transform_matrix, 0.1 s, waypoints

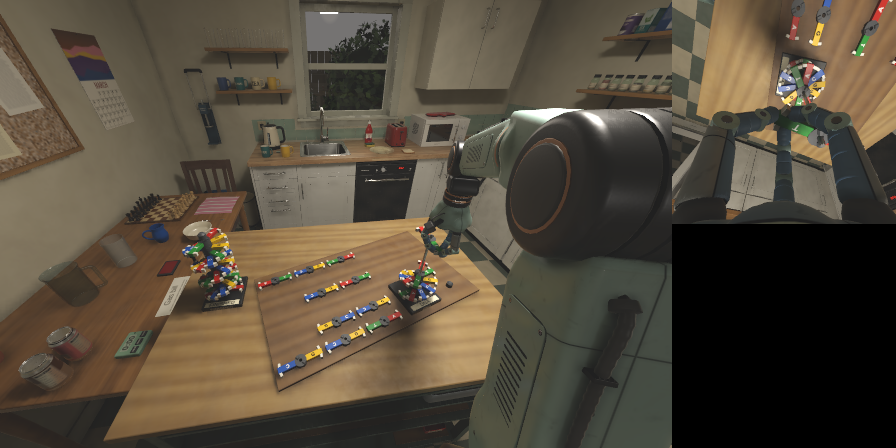R 352 -280 1167, 0 -1 -100, 95 -31 0, 13, tips 0 -15 144, 12 7 144, -13 8 144. Base. Head -25 35. Camera 50 173 1573, 75 -35 -57, -42 -91 0
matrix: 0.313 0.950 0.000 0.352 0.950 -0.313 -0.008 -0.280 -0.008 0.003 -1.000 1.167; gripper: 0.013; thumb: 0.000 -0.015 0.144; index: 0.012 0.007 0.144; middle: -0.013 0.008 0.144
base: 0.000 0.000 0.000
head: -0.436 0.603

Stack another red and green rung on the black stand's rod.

matrix: 0.313 0.950 0.001 0.353 0.950 -0.313 -0.009 -0.281 -0.008 0.004 -1.000 1.095; gripper: 0.001; thumb: 0.000 0.002 0.135; index: -0.014 -0.005 0.125; middle: 0.013 -0.004 0.125
head: -0.433 0.603
